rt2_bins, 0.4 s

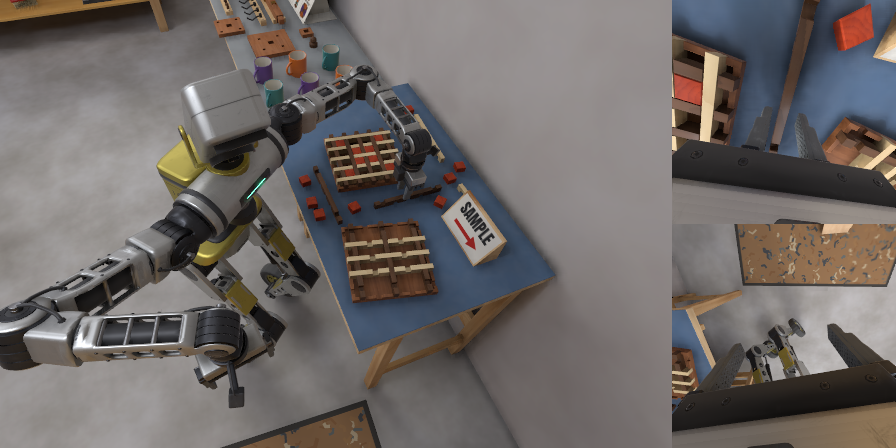R 314 -345 192, 0 0 -100, -50 -86 0, 110. L 389 348 49, 0 0 -100, 75 -66 0, 32. Base. Camera 548 -437 983, -25 50 -83, 87 49 3

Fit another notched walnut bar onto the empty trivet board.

0 128 128 128 128 128 128 0 128 128 110 128 128 128 181 128 128 128
